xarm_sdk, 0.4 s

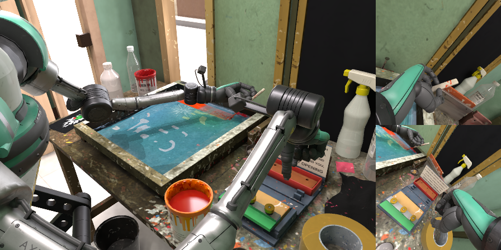R 599 -164 196, -1 1 -100, 78 62 0, 18, tips 15 23 124, 15 70 126, 6 43 74, -10 40 66, -22 39 59. L 741 253 142, 55 -81 -20, -83 -55 -9, 4, tips 17 -33 107, 18 -60 109, 7 -45 62, -10 -43 56, -22 -42 51. Base. Camera 277 -567 597, 22 83 -51, 95 -30 -7
right.set_servo_cartesian([599.2, -164.5, 196.1, 180.0, -0.6, 128.4])
right.set_gripper_position(162)
right.move_thumb(15.2, 23.3, 124.3)
right.move_index(15.3, 70.1, 125.7)
right.move_middle(6.1, 43.1, 73.6)
right.move_ring(-9.8, 40.3, 65.9)
right.move_little(-21.5, 38.9, 59.4)
left.set_servo_cartesian([740.8, 252.6, 142.1, -155.4, -77.0, -80.7])
left.set_gripper_position(36)
left.move_thumb(17.5, -33.5, 106.8)
left.move_index(18.0, -59.8, 108.6)
left.move_middle(6.7, -45.2, 62.4)
left.move_ring(-10.1, -43.3, 55.8)
left.move_little(-21.7, -41.7, 51.1)
base.move(0.0, 0.0, 0.0)

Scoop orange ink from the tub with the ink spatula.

right.set_servo_cartesian([599.1, -164.4, 196.1, 180.0, -0.6, 128.4])
right.move_thumb(15.0, 23.4, 124.3)
right.move_index(15.2, 69.8, 125.7)
right.move_middle(5.8, 43.4, 74.0)
right.move_ring(-9.9, 40.2, 65.8)
right.move_little(-21.0, 38.9, 59.1)
left.set_servo_cartesian([722.1, 287.0, 142.2, -154.9, -77.2, -81.1])
left.set_gripper_position(0)
left.move_thumb(19.0, -46.6, 99.7)
left.move_index(20.5, -47.9, 101.1)
left.move_middle(6.7, -44.4, 63.0)
left.move_ring(-10.2, -43.5, 55.5)
left.move_little(-21.9, -41.6, 51.4)
base.move(-0.1, 0.1, 0.0)
